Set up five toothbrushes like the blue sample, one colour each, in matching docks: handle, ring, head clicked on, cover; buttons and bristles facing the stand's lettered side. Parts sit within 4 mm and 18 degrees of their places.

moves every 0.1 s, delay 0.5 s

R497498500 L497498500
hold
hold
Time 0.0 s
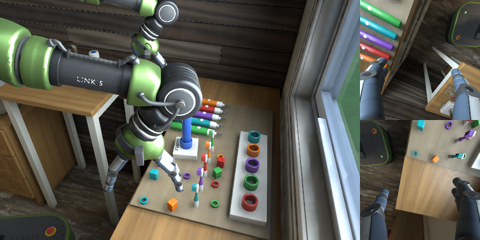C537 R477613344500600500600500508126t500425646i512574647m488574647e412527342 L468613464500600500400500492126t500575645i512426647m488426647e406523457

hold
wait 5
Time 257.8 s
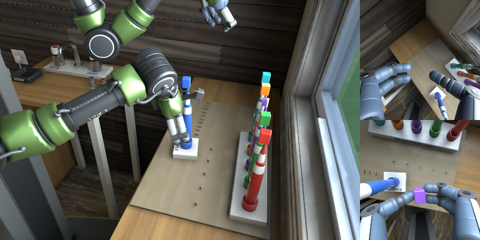C537 R502613388529595494500493400014t500484629i512515630m488515630e410578336 L527568458529589534552515416033t500525629i512475630m488475631e439574447

R556458504493510495500
R558462506492512494500
R555469507490514493500
R549478507489516492500
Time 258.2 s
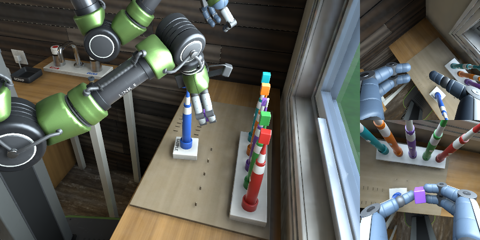C537 R518598387532594486492488401014t500484629i512515630m488515630e426575343 L527568458529589534552515416033t500525629i512475630m488475631e439574447

R537488505490515492500
R523496504492512493500
R511500501494508495500
hold
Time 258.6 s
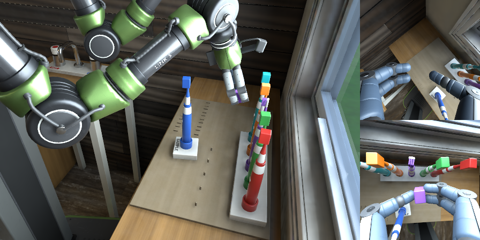C537 R539584388534590472477479405014t500484629i512515630m488515630e444569352 L527568458529589534552515416033t500525629i512475630m488475631e439574447

R500500499
hold
hold
hold
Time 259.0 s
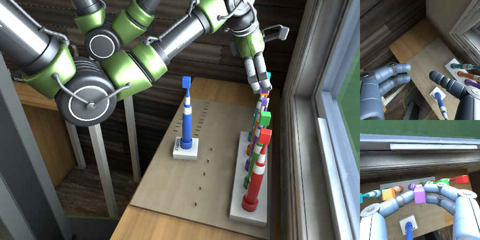C537 R547583389535584460464473411014t500484629i512515630m488515630e450564358 L527568458529590533552515416033t500525629i512475630m488475631e439574447

hold
hold
R498500498500501500500
hold
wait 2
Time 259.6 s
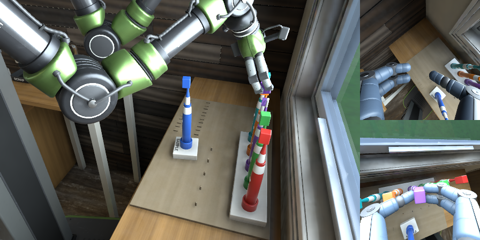C537 R547583389536583458462472412014t500484629i512515630m488515630e450564358 L527568458529590533552515416033t500525629i512475630m488475631e439574447

hold
R499502498500501502500
R499504497500503504500
R499506497
R499506498
R498505497
R498502496
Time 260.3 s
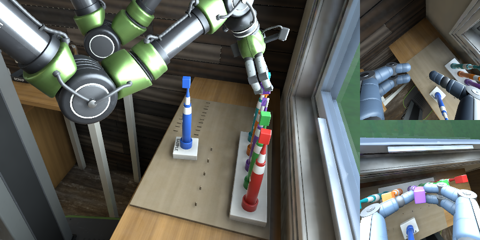C537 R547583389535584458461472412014t500484629i512515630m488515630e450564358 L527568458529590533552515416033t500525629i512475630m488475631e439574447

R500500495
R502499495501500501500
R503501496507500503500
R502502496514500506500
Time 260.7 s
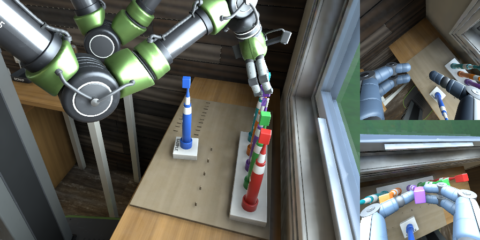C537 R547585389531585457460471413014t500484629i512515630m488515630e451563358 L527568458529590533552515416033t500525629i512475630m488475631e439574447

R501504496519500508500
R500507496520500508500
R499510497519500508500
R498513498517500507500
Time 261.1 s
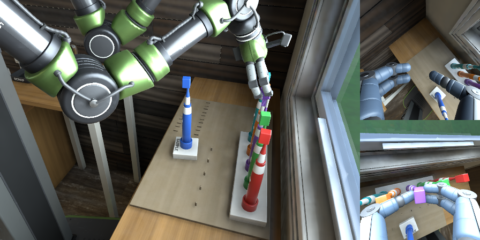C537 R547586387531585457460471413014t500484629i512515630m488515630e452563358 L527568458529590533552515416033t500525629i512475630m488475631e439574447

R498512499513500505500
R498511500
hold
hold
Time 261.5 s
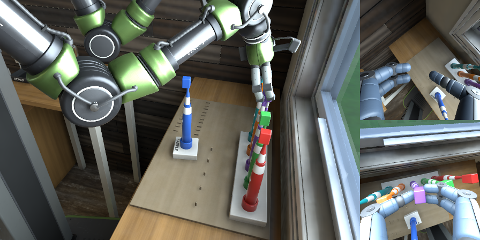C537 R548588387523594475462485409014t500484629i512515630m488515630e454563353 L527568458529590533552515416033t500525629i512475630m488475631e439574447

R499501500
hold
hold
Rt500503499i500497499
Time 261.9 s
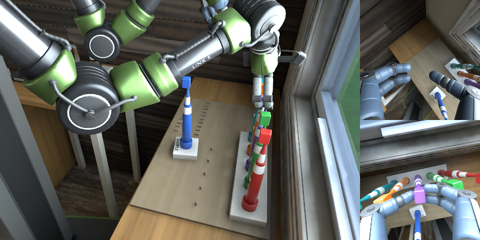C537 R548592387518598487463495407014t500484629i512515630m488515630e453564350 L527568458529590533552515416033t500525629i512475630m488475631e439574447

Rt500501500i500499500m500499500
Rt500499500i500501500m500501500
Rt500498500i500502500m500502500
Rt500497500i500504500m500503500
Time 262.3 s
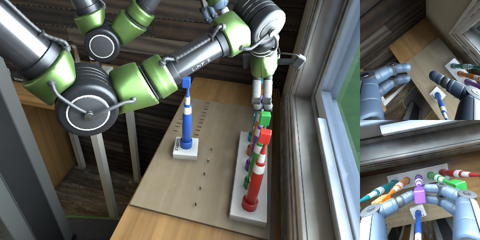C537 R548592387518598488463495407014t500484628i512515630m488515630e453564350 L527568458529590533552515416033t500525629i512475630m488475631e439574447

Rt500496500i500505500m500505500
Rt500494500i500506500m500506500
hold
hold
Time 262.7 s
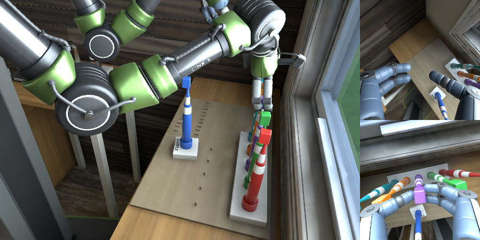C537 R548592387518598488463495407016t500483629i512516630m488516631e453564350 L527568458529590533552515416033t500525629i512475630m488475631e439574447

hold
R498497499
R498489500t500500501
R496479500
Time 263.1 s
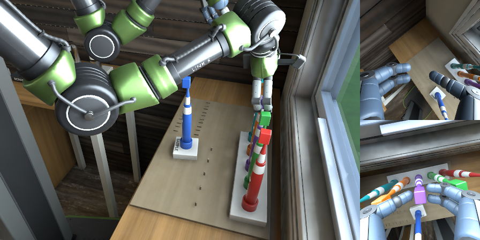C537 R548593387518598488463495407027t500477629i512521630m488522631e453564350 L527568458529590533552515416033t500525629i512475630m488475631e439574447

R494469496
R490462490
R484459477
R478459465
R474464455
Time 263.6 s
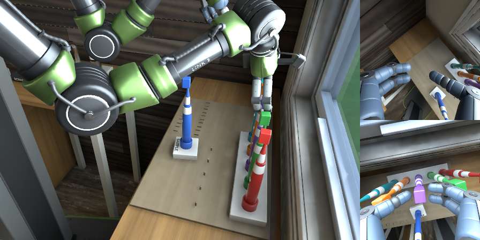C537 R548591387518598488463495407030t500476629i512523630m488523631e454564351 L527568458529590533552515416033t500525629i512475630m488475631e439574447

R474469452
R477476457
R482481466
R488488479
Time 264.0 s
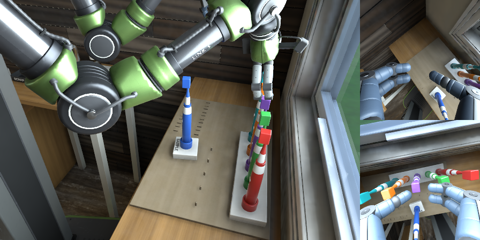C537 R544580384519598488463496407029t500476630i512523630m488523631e454564349 L527568458529590533552515416033t500525629i512475630m488475631e439574447

hold
hold
hold
hold
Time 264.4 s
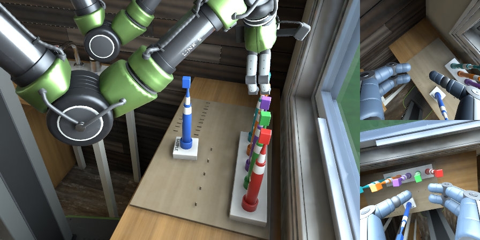C537 R536569368519598488463496407029t500476630i512523630m488523631e452566344 L527568458529589533552515416033t500525629i512475630m488475631e439574447

hold
hold
hold
hold
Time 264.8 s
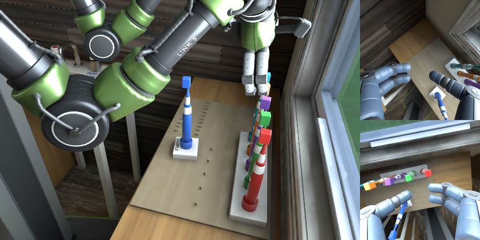C537 R535568366518598488463496407029t500476630i512523630m488523631e452566343 L527568458529590533552515416033t500525629i512475630m488475631e439574447

hold
hold
hold
hold
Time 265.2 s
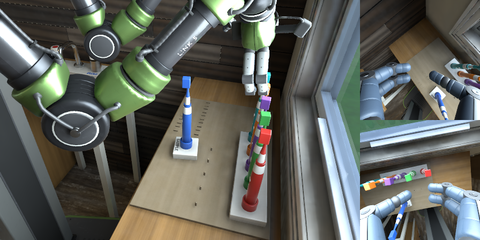C537 R535568366518598488463495407029t500476630i512523630m488523631e452566343 L527568458529589534552515416033t500525629i512475630m488475631e439574447

hold
hold
hold
hold
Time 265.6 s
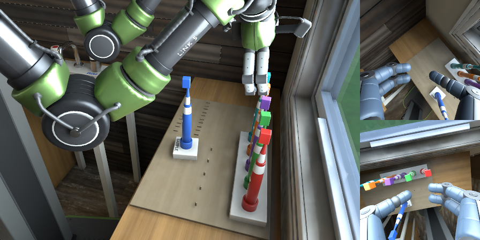C537 R535568366518598488463495407029t500476630i512523630m488523631e452566343 L527568458529589533552515416033t500525629i512475630m488475631e439574447

done
